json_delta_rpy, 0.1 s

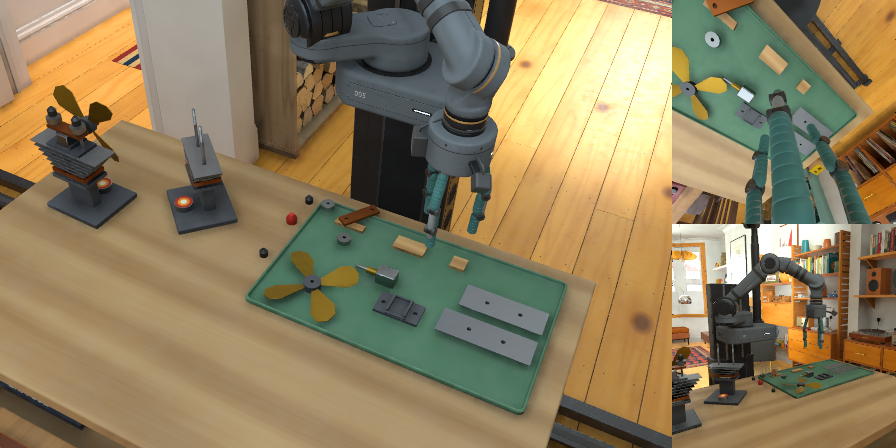R 392 243 141, -1 -1 -100, -99 13 1, 78. Base. Camera 1233 449 899, -67 -32 -67, -45 89 3

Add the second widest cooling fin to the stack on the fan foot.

{"arm": {"position": {"x": -0.4, "y": 24.3, "z": -14.5}, "rotation": {"roll": 0.0, "pitch": 0.1, "yaw": 1.3}}}
